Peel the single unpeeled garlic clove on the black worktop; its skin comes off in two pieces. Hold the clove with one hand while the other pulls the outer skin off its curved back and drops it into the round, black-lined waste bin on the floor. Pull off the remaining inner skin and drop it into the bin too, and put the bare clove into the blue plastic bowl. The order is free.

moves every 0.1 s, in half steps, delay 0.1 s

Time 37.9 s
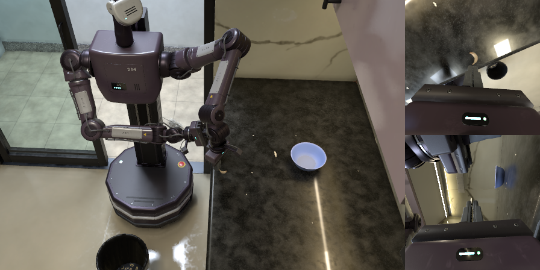C548 R523800523594472482527596495004e381814541 L515822492500600501443501418000e530714556

L498514502498500500514
L498506502
hold
hold
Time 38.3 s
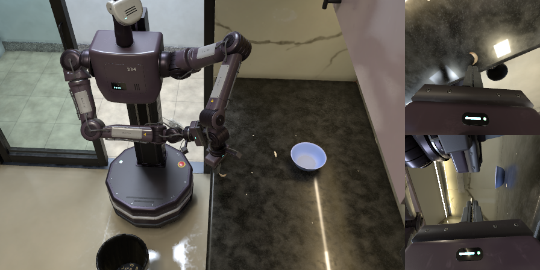C548 R522800524594472482527596495004e381814541 L515826492500600500443500418000e531716555

hold
hold
hold
hold
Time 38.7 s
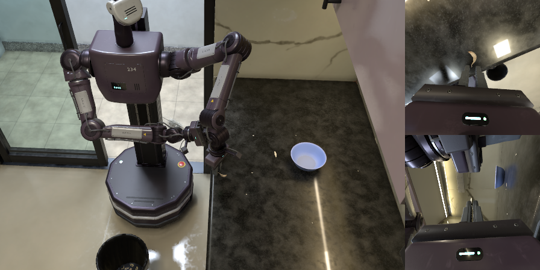C548 R522800524594472482527596495004e381814541 L515826492500600500443500418014e531716555

L500492504
L500468504
L498438502500500500532
L498410502
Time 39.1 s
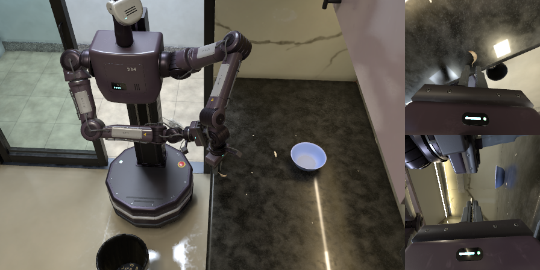C548 R523800523594472482527596495004e381814541 L515824492500600499443500418014e531715556

L497394506500498500500
L500390520498492496500e496476544
L504398541497482490500e503484554
L510428571494470481500e498480572
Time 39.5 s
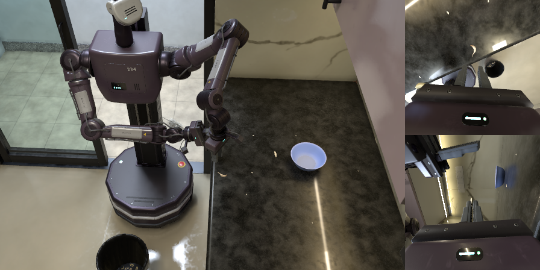C548 R522800524594472482527596495004e381814541 L515802493502600498445500416033e529708566

L511458597490460473500e497484582
L511484605490458473500e503498577
L509502597494466477500e498500566
L508512573497478486500e494498546
